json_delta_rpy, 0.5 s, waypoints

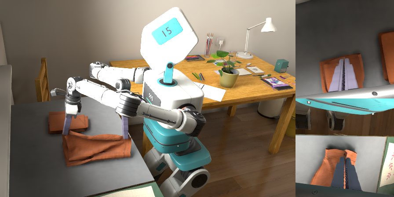R 268 0 860, 5 41 -91, 10 91 41, 4. L 552 -62 902, 23 -2 -97, -10 -99 0, 3. Base. Camera 670 1104 1739, -36 -80 -49, -92 37 8

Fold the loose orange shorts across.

{"right": {"position": {"x": -2.7, "y": -12.7, "z": -11.0}, "rotation": {"roll": 2.7, "pitch": -0.4, "yaw": -0.6}}, "left": {"position": {"x": -2.8, "y": -25.2, "z": -24.8}, "rotation": {"roll": 1.6, "pitch": -1.2, "yaw": -0.5}, "grip": 0.03}, "base": {"forward": 0.1, "left": 0.0, "turn_left": 0.0}}
